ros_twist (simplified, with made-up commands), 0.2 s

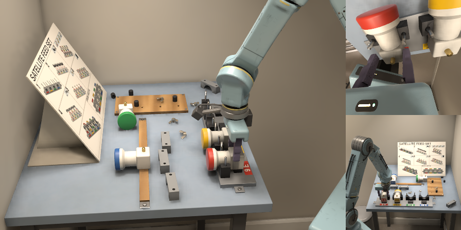R 442 96 75, 0 0 -100, 66 -75 0, 51. Base. Camera -3 929 692, 53 -69 -49, -80 -61 -1

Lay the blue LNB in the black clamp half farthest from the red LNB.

twist: {linear: {x: 0.048, y: 0.046, z: 0.190}, angular: {x: 0.00, y: 0.00, z: 0.89}}
gripper: {position: 0.058}
cmd_vel: {linear: {x: 0.000, y: 0.000}, angular: {z: 0.00}}
